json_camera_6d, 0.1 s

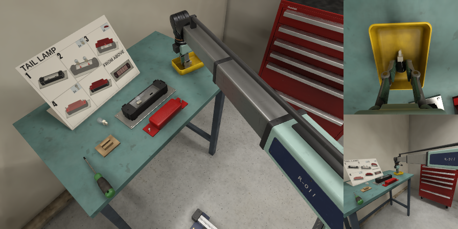R 67 -254 1108, 14 59 80, 47 67 -57, 24. Base. Camera 733, -7 -62 -78
{"arm": {"position": [0.067, -0.254, 1.108], "rotation": [0.871, -0.456, 0.184, 0.472, 0.669, -0.574], "gripper": 0.024}, "base": [0.000, 0.000, 0.000]}

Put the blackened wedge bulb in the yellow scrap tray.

{"arm": {"position": [0.067, -0.253, 1.110], "rotation": [0.870, -0.457, 0.183, 0.472, 0.669, -0.573], "gripper": 0.040}, "base": [0.000, 0.000, 0.000]}
